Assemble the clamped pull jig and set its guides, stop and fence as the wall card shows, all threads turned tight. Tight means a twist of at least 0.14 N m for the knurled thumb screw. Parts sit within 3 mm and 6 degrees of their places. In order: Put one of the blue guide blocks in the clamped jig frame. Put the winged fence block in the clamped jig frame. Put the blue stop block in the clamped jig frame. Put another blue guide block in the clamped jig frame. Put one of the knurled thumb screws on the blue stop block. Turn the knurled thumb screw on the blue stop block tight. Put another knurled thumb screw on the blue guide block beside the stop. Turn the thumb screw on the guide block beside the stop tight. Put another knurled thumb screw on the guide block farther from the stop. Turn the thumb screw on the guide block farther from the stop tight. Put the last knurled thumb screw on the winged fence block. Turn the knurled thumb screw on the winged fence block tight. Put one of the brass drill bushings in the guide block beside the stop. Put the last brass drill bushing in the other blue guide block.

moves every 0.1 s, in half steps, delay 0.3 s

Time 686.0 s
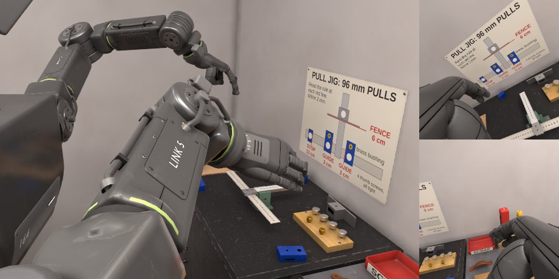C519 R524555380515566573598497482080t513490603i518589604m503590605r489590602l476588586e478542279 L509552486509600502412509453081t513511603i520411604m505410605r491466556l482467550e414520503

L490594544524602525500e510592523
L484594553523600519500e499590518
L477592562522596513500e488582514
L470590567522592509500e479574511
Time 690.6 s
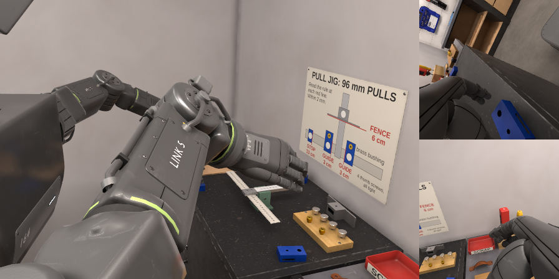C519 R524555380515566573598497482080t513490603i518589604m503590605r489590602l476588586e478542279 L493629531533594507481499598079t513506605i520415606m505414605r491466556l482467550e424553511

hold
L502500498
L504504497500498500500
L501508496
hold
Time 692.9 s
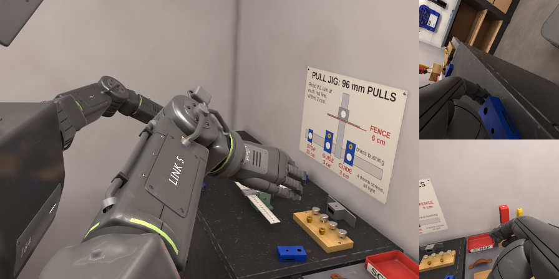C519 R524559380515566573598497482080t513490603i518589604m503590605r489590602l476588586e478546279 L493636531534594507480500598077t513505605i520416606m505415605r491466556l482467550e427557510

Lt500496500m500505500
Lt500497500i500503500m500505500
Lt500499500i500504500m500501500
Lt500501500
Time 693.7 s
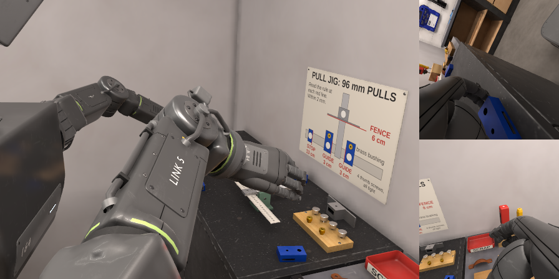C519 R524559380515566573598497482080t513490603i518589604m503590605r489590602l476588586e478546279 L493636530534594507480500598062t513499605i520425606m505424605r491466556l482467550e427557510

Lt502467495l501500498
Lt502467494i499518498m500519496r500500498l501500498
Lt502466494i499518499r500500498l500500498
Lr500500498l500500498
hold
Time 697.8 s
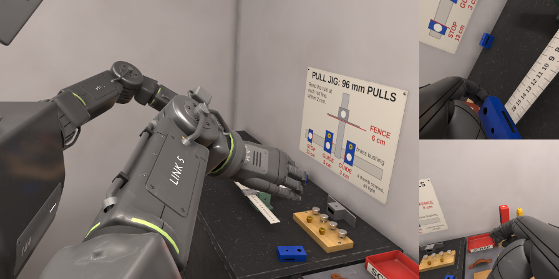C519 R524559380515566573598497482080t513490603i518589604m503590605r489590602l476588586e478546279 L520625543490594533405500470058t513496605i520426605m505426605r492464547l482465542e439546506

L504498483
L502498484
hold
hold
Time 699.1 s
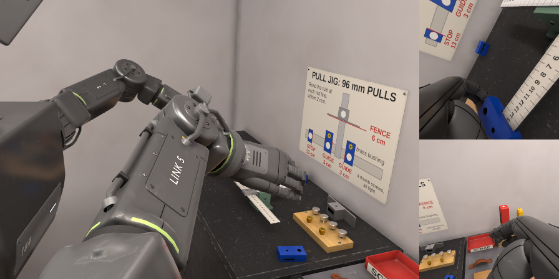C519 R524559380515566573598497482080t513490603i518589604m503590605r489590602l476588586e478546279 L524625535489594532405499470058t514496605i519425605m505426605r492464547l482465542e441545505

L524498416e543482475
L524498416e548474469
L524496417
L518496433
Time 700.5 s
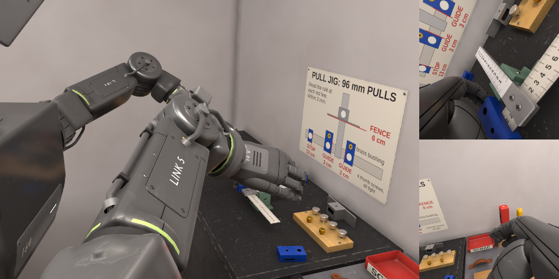C519 R524559380515566573598497482080t513490603i518589604m503590605r489590602l476588586e478546279 L532625508489594532405499470058t513496605i519425605m505426605r492464547l482465542e454539497

Lt500501500i500498500m500498500
Lt500502500i500497500m500498500
Lt500506500i500494500m500493500r500501503l500501503
Lm500494500
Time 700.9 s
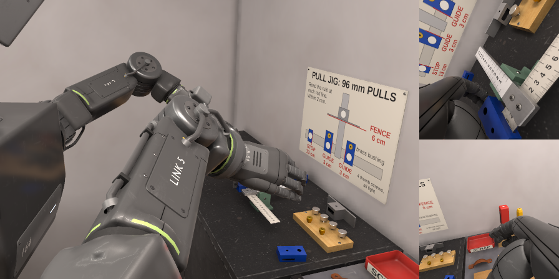C519 R524559380515566573598497482080t513490603i518589604m503590605r489590602l476588586e478546279 L532625508489594532405499470063t513499605i520423606m505423605r492464547l482465542e454539497

Lm500496500r500502506l501502505
Lr500500504l500500503
L498490498r500500502l500500503
L498478498r500500502
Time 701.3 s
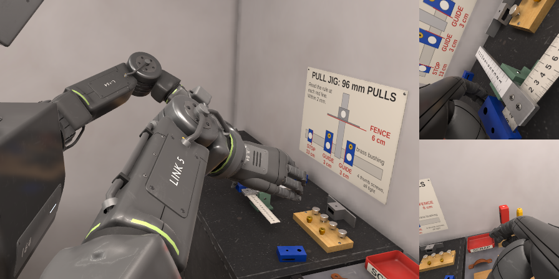C519 R524559380515566573598497482080t513490603i518589604m503590605r489590602l476588586e478546279 L532625508489594532405499470075t513504605i520417606m505417605r492465549l481466545e454539497

L493460497
L485444494
L466436487r500500502l501501501
L438434479
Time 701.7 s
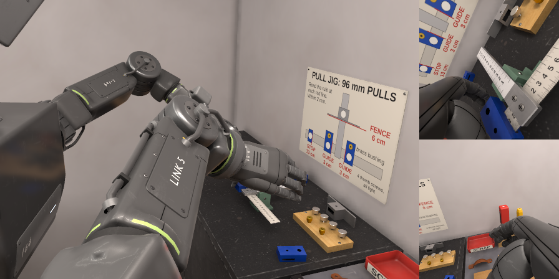C519 R524559380515566573598497482080t513490603i518589604m503590605r489590602l476588586e478546279 L532623508489594532405499470076t513505605i520417606m505417605r492466553l482466549e453538498

L417438474
L407442472
L419450474
L440460479
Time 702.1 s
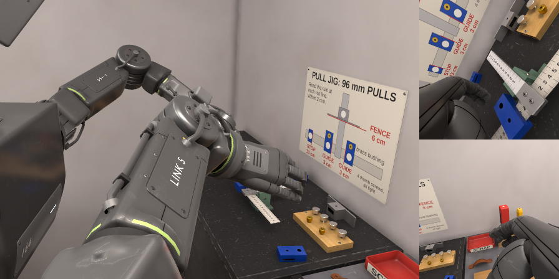C519 R524559380515566573598497482080t513490603i518589604m503590605r489590602l476588586e478546279 L527614506489594532405499470076t513505605i520417606m505417605r492466555l482467550e447534500

L463472485
L480484491
hold
hold
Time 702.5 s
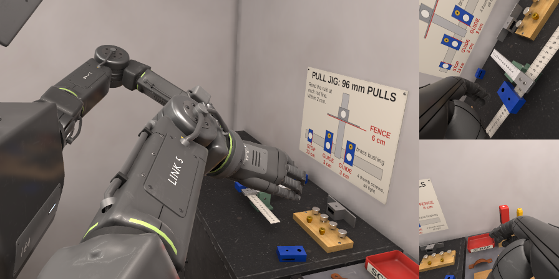C519 R524558380515566573598497482080t513490603i518589604m503590605r489590602l476588586e478546279 L515606502490594532405500470076t513505605i520417606m505417605r492466556l482467550e432535506

L496498499
hold
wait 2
B502503500
B507510498
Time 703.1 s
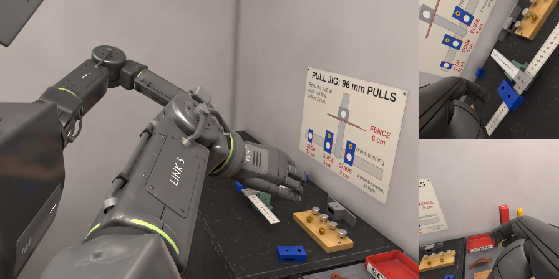C519 R524559380515566573598497482080t513490603i518589604m503590605r489590602l476588586e478546279 L513605502489594532405499470076t513505605i520417606m505417605r492466556l482467550e429535506

B514521496
B522532493
B529542492
B534549491
B536554490
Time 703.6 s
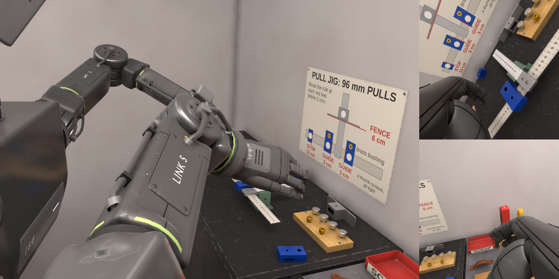C519 R525558381516566574598497481080t513490603i518589604m503590605r489590602l476588586e480546283 L516604504489594532405499470076t513505605i520417606m505417605r492466556l482467550e433535510

B537555490
B537554490
B535551490
B531545491
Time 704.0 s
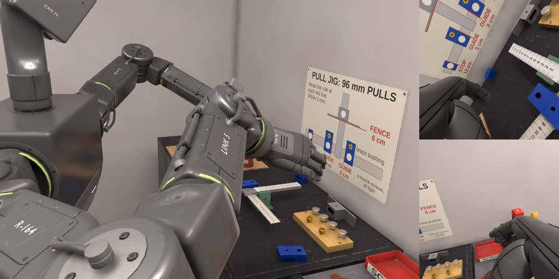C519 R539559400518566573598497479080t513490603i518589604m503590605r489590602l476588586e490546301 L532605522490594532404499473076t513505605i520417606m505417605r492466556l482467550e448535529

B525537493
B518527495
B510515497
hold
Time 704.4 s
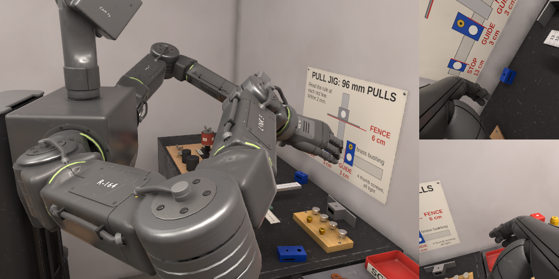C519 R552559418520567572597497476080t513490603i518589604m503590605r489590602l476588586e500546320 L548605541491594532403499475076t513505605i520417606m505417605r492466556l482467550e465535549

hold
hold
hold
hold
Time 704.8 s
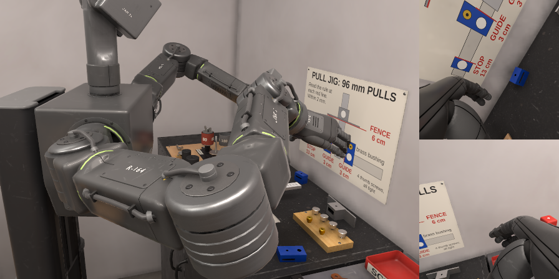C519 R557559425520567572597497475080t513490603i518589604m503590605r489590602l476588586e504546326 L555605547491594532403499476076t513505605i520417606m505417605r492466556l482467550e471535557

hold
hold
hold
hold
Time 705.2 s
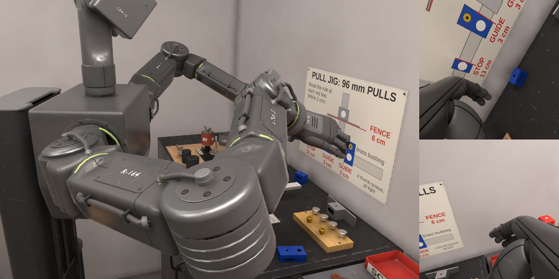C519 R556559424520566572597497475080t513490603i518589604m503590605r489590602l476588586e504546326 L554605546491594532403499476076t513505605i520417606m505417605r492466556l482467550e471535556

hold
hold
hold
hold
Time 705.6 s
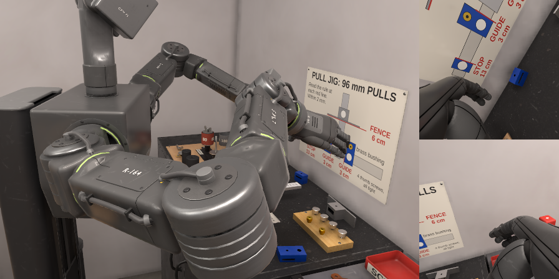C519 R556559424520566572597497475080t513490603i518589604m503590605r489590602l476588586e504546326 L554605546491594532403499476076t513505605i520417606m505417605r492466556l482467550e471535556

hold
L494496503500500498500
L492496515499496494500
L487498532496494486500
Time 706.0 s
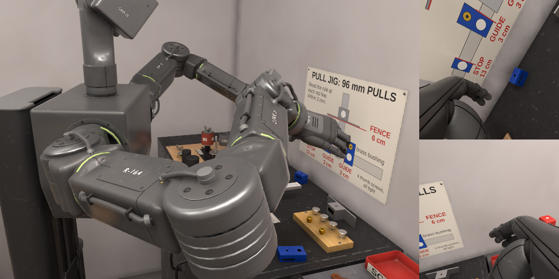C519 R556559424520566572597497475080t513490603i518589604m503590605r489590602l476588586e504546326 L554605546491594532403499476076t513505605i520417606m505417605r492466556l482467550e471535556

L484502541493490479500
L485512535490492471500
L498522510487494468500e441640523
L518528473484500464500
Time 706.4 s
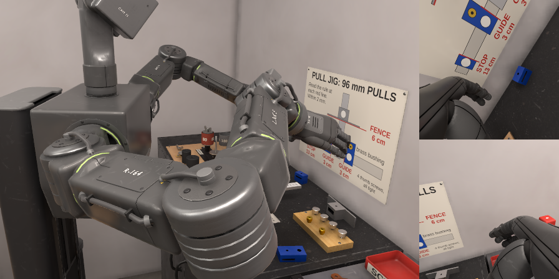C519 R556559424520566572597497475080t513490603i518589604m503590605r489590602l476588586e504546326 L553605549494595531403502474076t513505605i520417606m505417605r492466556l482467550e468538558

L543524435482506462500
L560512402482512462500
L568496385485516466500e547646463
L561484392490516471500e551606462
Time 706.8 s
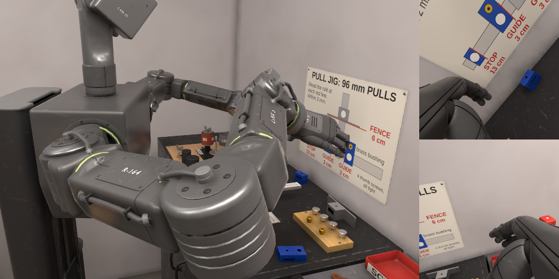C519 R556559424520566572597497475080t513490603i518589604m503590605r489590602l476588586e504546326 L554608551510597524406517471076t513505605i520417606m505417605r492466556l482467550e458558562

L542482419493512479500e542564471
L523488454
hold
L499498494
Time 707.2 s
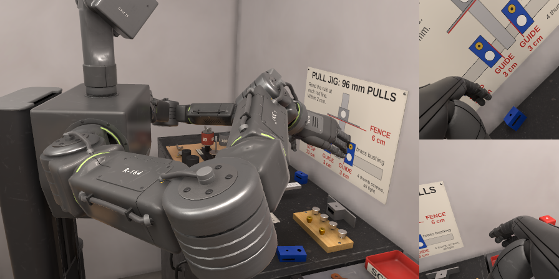C519 R556559424520566572597497475080t513490603i518589604m503590605r489590602l476588586e504546327 L565608534529595514408531476076t513505605i520417606m505417605r492466556l482467550e463582558

hold
hold
hold
hold
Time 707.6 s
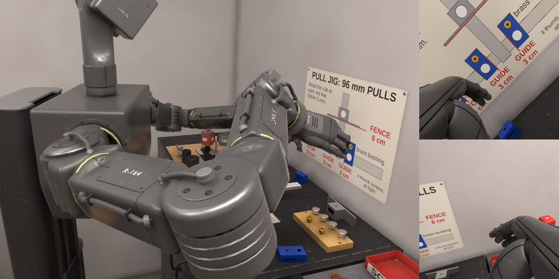C519 R556559424520566572597497475080t513490603i518589604m503590605r489590602l476588586e504546326 L567607530532594512409534477076t513505605i520417606m505417605r492466556l482467550e466586556

hold
L498498500
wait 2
L498492498
L501484494
L507480483499500496500
L518484469497502494500t500497500i500502500m500503500
L536500442495502491500t500492500i500507500m500508500
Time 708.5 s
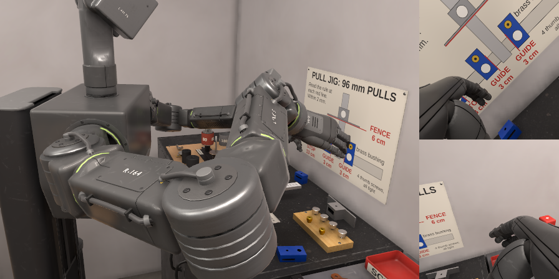C519 R556559424520566572597497475080t513490603i518589604m503590605r489590602l476588586e504546326 L567607530532594512409534477076t513505605i520417606m505417605r492466556l482467550e466586556

L555516419493502491500t500489500i500511500m500512500
L570532398491502493500t499493500i500507500m500502500
L576542389492502501500t500492500i500502500m500504500r500500499
L580548387492502513500t500499500r499500500
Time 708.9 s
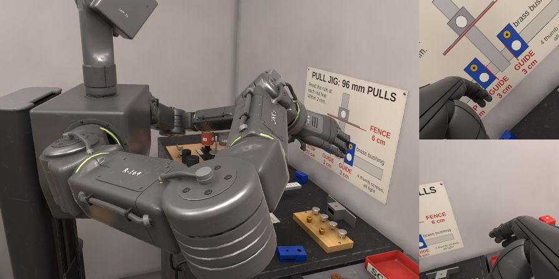C519 R556559424520566572597497475080t513490603i518589604m503590605r489590602l476588586e504546327 L571605525535593510410537477065t513500605i519422606m505422605r492466556l482467550e469589554

L580550385492502526500t500498500i500500499m500502500
L580554389492500540500t500486499i500508500m500507499r500500499l500500499
L577558391491500548500t500499500i500501500m500502500r501500500l500500501e623482390
L565558409493502548500t500497500i500503500m500503500l500500501e608460411
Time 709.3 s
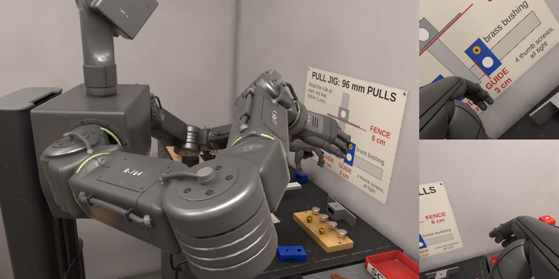C519 R556559424520566572597497475080t513490603i518589604m503590605r489590602l476588586e504546327 L583612508533594506409533476053t513493605i520426606m505427605r491466555l482467550e484601540

L548554432494502539500t500507500i500499500m500498501r500500501e582450439
L529544461496500525500m500499500e551460466
L511532482498500514500e528474486
L503518495e512486496
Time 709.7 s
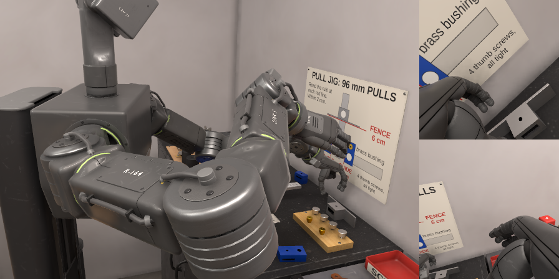C519 R556559424520566572597497475080t513490603i518589604m503590605r489590602l476588586e504546327 L595622491509600501403509476045t513488605i520430605m505431605r492466555l482467550e503601523

hold
hold
hold
hold
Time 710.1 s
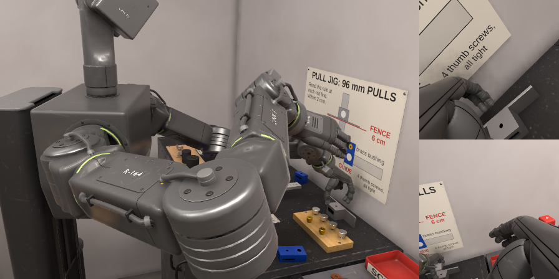C519 R556559424520566572597497475080t513490603i518589604m503590605r489590602l476588586e504546326 L597627487500600501403500476050t513492605i520430606m505430605r492466556l482467551e509596519

L498508498
L496516499
L496522499
L498522500t500497500i500502500m500503500
L498516500t500495500m500502500l500500499
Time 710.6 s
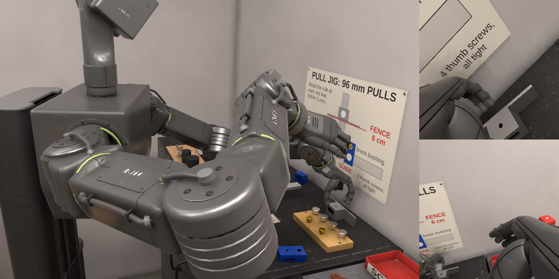C519 R556559424520566572597497475080t513490603i518589604m503590605r489590602l476588586e504546326 L597628487500600501403500476050t513492605i520430606m505430605r492466556l482467551e509595519

L498512500t501485498i500507499m500507499r500500498l500500498
Lt500497500i500501500m500502500r500500499l500500499
Lt500503500m500499500r500500501
Lr500500501l500500501
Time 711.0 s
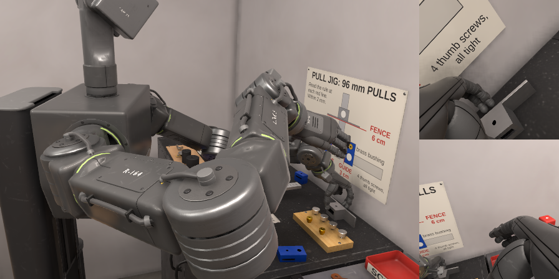C519 R556559424520566572597497475080t513490603i518589604m503590605r489590602l476588586e504546326 L597631487500600500403500476044t513489605i520431606m505432605r492466556l482467550e508597519

Lt500498500i500503500m500503500
Lt500495500i500505500
Li500505500m500505500
Lt500496500i500505500m500505500
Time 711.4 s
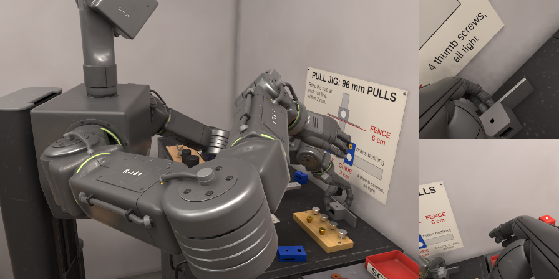C519 R556559424520566572597497475080t513490603i518589604m503590605r489590602l476588586e504546326 L597632487500600501403500476043t513488604i520432606m505433605r492466556l482467550e508597519

Lt500496500i500506500m500505500
Lt499500500i500501500m501500500
Lt501487497i500505498m500504498r500500499l501500499
Lt502475492i499511497m500510496r500500497l501500498
